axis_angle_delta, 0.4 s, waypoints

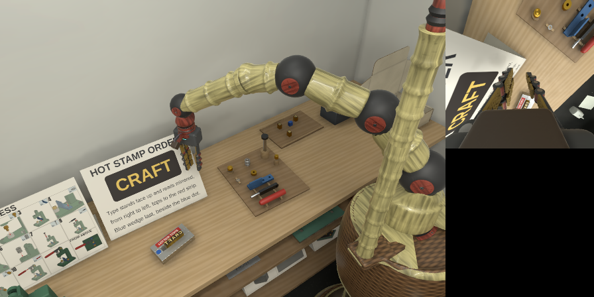R 550 542 192, 0 0 -100, -70 -71 0, 31. Base. Camera -419 681 1113, 72 -20 -66, -34 -94 -9

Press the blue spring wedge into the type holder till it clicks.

position: 9.1 -11.3 0.0; rotation: -0.03 -0.02 1.00 11.7
base: 0.0 0.0 0.0
